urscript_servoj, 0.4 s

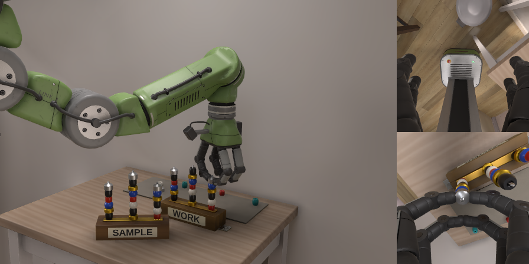R joints 67 -6 57 61 123 144 33, 248 -598 916, 0 0 -100, 92 39 0, 11, tips 19 -14 130, 18 14 130, -18 5 129, -18 -5 129. L joints -29 -12 81 44 118 151 -124, 459 -10 987, 0 0 -100, 0 -100 0, 126, tips 18 74 147, 18 -74 147, -18 -74 147, -18 74 147. Torso joints 752. Base. Camera -658 -377 1253, 96 -18 -23, -18 -98 3
servoj([1.1745, -0.1112, 0.9954, 1.0566, 2.1394, 2.5178, 0.5698]) # right
rq_move(232) # right
set_thumb([0.019, -0.014, 0.130]) # right
set_index([0.018, 0.014, 0.130]) # right
set_middle([-0.018, 0.005, 0.129]) # right
set_ring([-0.018, -0.005, 0.129]) # right
servoj([-0.4990, -0.2009, 1.4182, 0.7686, 2.0535, 2.6292, -2.1598]) # left
rq_move(0) # left
set_thumb([0.018, 0.074, 0.147]) # left
set_index([0.018, -0.074, 0.147]) # left
set_middle([-0.018, -0.074, 0.147]) # left
set_ring([-0.018, 0.074, 0.147]) # left
set_torso([0.752])
set_base([0.000, 0.000, 0.0000])

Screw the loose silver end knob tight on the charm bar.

servoj([1.1839, -0.0948, 0.9519, 1.0994, 2.1047, 2.5593, 0.7865]) # right
rq_move(255) # right
set_thumb([0.019, 0.001, 0.122]) # right
set_index([0.018, -0.009, 0.116]) # right
set_middle([-0.018, -0.015, 0.115]) # right
set_ring([-0.018, 0.015, 0.115]) # right
set_base([0.000, 0.000, -0.0001])
